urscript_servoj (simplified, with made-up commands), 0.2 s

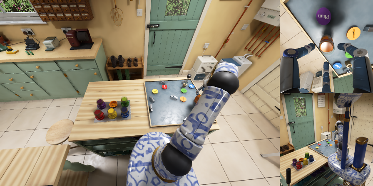R joints 43 50 0 64 0 66 -73, 490 -408 127, 0 -1 -100, 86 50 0, 69, tips 0 -42 147, 37 21 147, -37 21 147. Torso joints 582. Base. Head -4 50. Camera 17 145 742, 64 -5 -77, -8 -100 0
servoj([0.7556, 0.8647, -0.0013, 1.1135, -0.0056, 1.1595, -1.2825])
rq_move(131)
set_thumb([0.000, -0.042, 0.147])
set_index([0.037, 0.021, 0.147])
set_middle([-0.037, 0.021, 0.147])
set_torso([0.582])
set_base([0.000, 0.000, 0.0000])
set_head([-0.0767, 0.8710])

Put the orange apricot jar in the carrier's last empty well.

servoj([0.7557, 0.8759, -0.0011, 1.1191, -0.0057, 1.1434, -1.2824])
set_index([0.037, 0.022, 0.147])
set_base([0.000, 0.000, 0.0004])
